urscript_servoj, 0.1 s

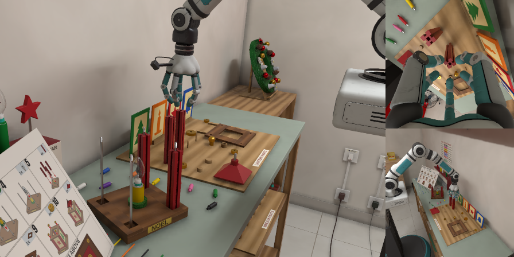R joints 6 41 93 0 45 84, 636 -59 203, 0 0 -100, 0 -100 0, 48, tips 0 -32 146, 30 -10 146, 19 26 147, -19 26 147, -31 -10 147. Torso joints 805. Base. Camera 145 988 526, 37 -87 -34, -91 -41 6
servoj([0.1040, 0.7201, 1.6291, 0.0001, 0.7931, 1.4669])
rq_move(178)
set_thumb([0.000, -0.032, 0.146])
set_index([0.030, -0.010, 0.146])
set_middle([0.019, 0.026, 0.147])
set_ring([-0.019, 0.026, 0.147])
set_little([-0.031, -0.010, 0.147])
set_torso([0.805])
set_base([0.000, 0.000, 0.0000])

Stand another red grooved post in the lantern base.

servoj([0.1050, 0.7310, 1.6278, 0.0003, 0.7834, 1.4659])
rq_move(179)
set_thumb([0.000, -0.031, 0.146])
set_middle([0.018, 0.025, 0.146])
set_ring([-0.018, 0.025, 0.146])
set_little([-0.029, -0.009, 0.146])
set_base([0.000, 0.000, -0.0001])
